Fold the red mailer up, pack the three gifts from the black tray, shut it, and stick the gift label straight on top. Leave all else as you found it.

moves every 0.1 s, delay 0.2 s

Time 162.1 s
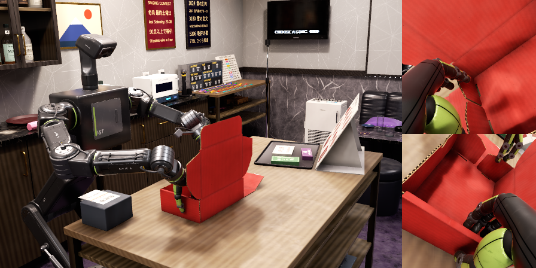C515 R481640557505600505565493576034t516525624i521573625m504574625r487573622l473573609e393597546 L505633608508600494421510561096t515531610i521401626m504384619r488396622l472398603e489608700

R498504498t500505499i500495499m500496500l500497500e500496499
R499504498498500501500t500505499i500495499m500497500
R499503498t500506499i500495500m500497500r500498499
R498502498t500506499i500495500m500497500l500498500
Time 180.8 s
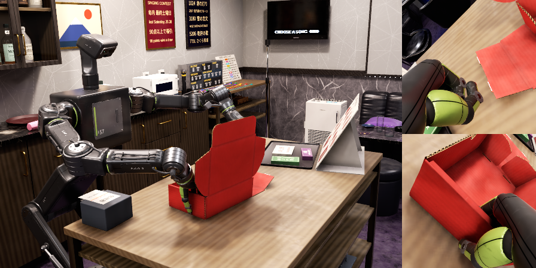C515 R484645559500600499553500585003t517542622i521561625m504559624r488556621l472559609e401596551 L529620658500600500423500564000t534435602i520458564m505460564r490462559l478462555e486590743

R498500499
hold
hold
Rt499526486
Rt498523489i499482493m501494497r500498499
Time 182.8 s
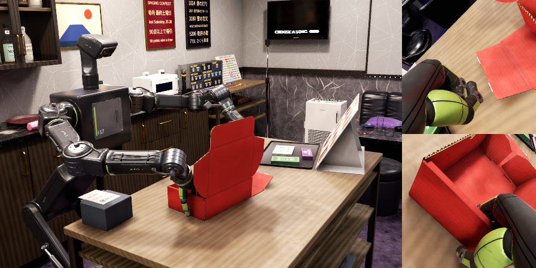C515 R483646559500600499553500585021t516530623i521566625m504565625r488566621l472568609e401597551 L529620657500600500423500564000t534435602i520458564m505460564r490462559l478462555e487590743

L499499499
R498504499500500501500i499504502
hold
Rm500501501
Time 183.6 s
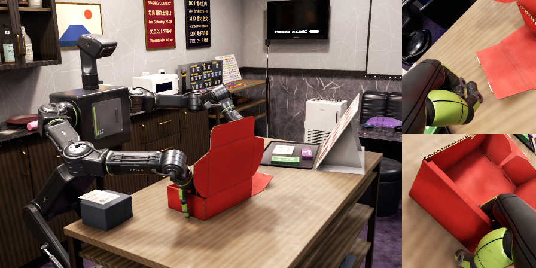C515 R483646559500600500553499585025t515526625i521565625m504567625r487568621l472570609e401597551 L529619657500600500423500564000t535437604i520460567m505460565r490462559l478462555e487590743

Ri500507501m500502500 Lt485554508i502436533m499435544r497433553l493453551
Lt487537498i500452505m499447518r498434529l492430531
Lt492520496i499481497l496447507
Ri500507501 Li499492498m500489499r500485498l499475494
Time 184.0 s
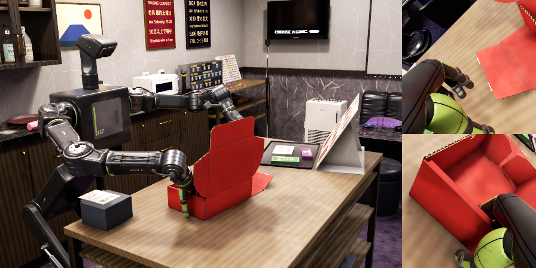C515 R483646559500600500553500585026t515526625i521566625m504567625r487568621l472570609e401597551 L529619657500600500423500564074t522499626i522407627m504412626r487420623l476440607e487590743

Rm499501501 Ll500490495
Lr500497499
Ri500507502
Ri500507502m500501501 L502506499500501500500
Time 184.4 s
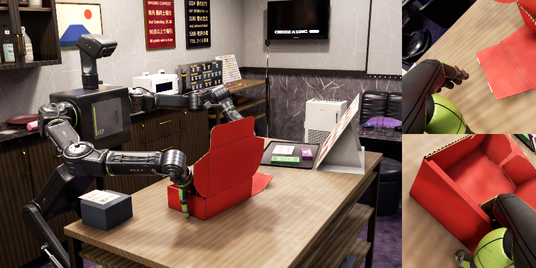C515 R483646559500600500553500585026t515526625i521566625m504568625r487568621l472570609e401597551 L529619657500600500423500564096t515512623i521395624m504394625r487394622l472398603e487590743

L507515496500502500500
L511523494500504500500
Rm500500501 L512527493500505500500
L513528493500504500500
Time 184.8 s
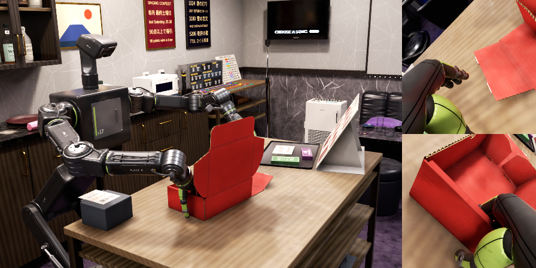C515 R483646559501600500553500585026t515526625i521567625m504568625r487568621l472570609e401597551 L531624656500600500424500566096t515512623i521395624m504394625r487393621l472396602e487592742

L513528492500504500500
L513528492500504499500e502508491
Ri501507501 L512527493500504499500t500499500i500501500m500501500r500501500l500501501
L508519492499504500500
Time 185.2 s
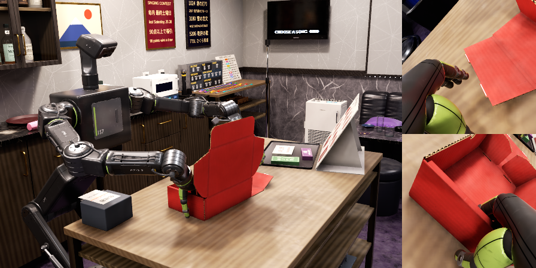C515 R483646559501600500553499585026t515526625i521567626m504567626r487568621l472570609e401597551 L537637652500600500429499571096t515512623i521395624m504394625r487393621l472396602e487596738

Rm500501500 L502511490t500498500m500502500r500502500
L497501490500501499500
L494493490500501499500t500498501i500497499m500502500r500502500l500501501
Ri500506501 L493486489500502500500
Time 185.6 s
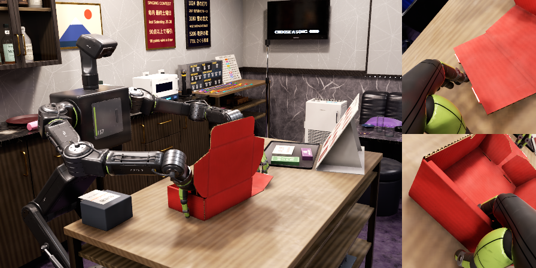C515 R484646559501600500553499585026t515526625i521568625m504567625r487568621l472570609e401597551 L540644649500600500432500574096t515511623i521400626m504395625r487395622l472397603e488599734

L492481489500503500500i502496499m500502500r500501500l500501501
L492479490500504500500r500501500
L493478491500504500500t500498500i503496498m500502500r500502500
Rm500501500 L494477490500507500500t500496501i502498499l500501501
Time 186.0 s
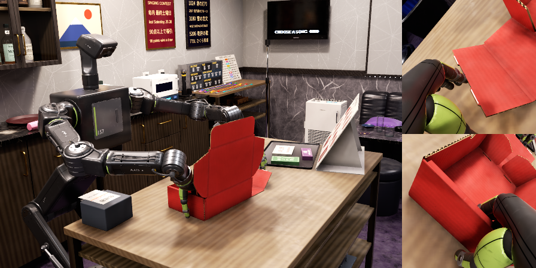C515 R484646559501600500553500585026t515526625i521568625m504567625r487568621l472570609e401597551 L537638645501600500434501575096t515509624i519400626m504397625r487397622l472398603e489598732

Ri500505501 L493476488500511500500t500491502i501502501m500503501r500503500l500501501
L492476485500515500500t500487503i500504501m500504501
L491476483500517500500t500487502r500503500l500502501
L490478481500518500500t500492501m500502500
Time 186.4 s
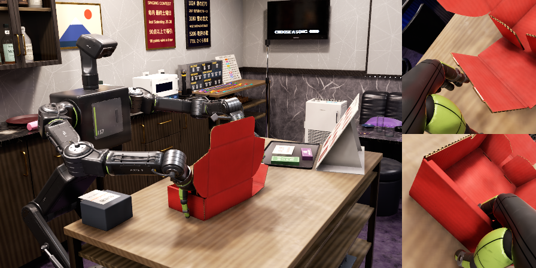C515 R484646559501600500553499585027t515526625i521568625m504568625r487568621l472570609e401597551 L535629641501600500444501583088t515503625i520402626m504399625r487399621l472400605e491595729

Rm500499500 L491482481499518500500t500495500i501500500m500501500r500502500
L491487482497518500500t500499500m500501500
Ri499504501 L492492484495518499500t500498500i501500500m500502500r500502500l500501500
L493496485494518499500t500500499
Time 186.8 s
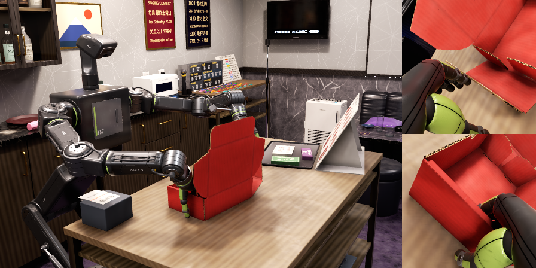C515 R483646559501600500553499585027t515526625i521568625m504568625r487568621l472570609e401597551 L531620633501600498469502595073t516492627i520406627m504402626r488402621l472402606e493592722

L493498485494518499500t500498500i501500500r500502500
L493500484493517499500t500500499
Ri500504501 L493503484492516500500t500498500i501501500m500502500r500502500l499498499
L493505484491516500500t500499499e500507487
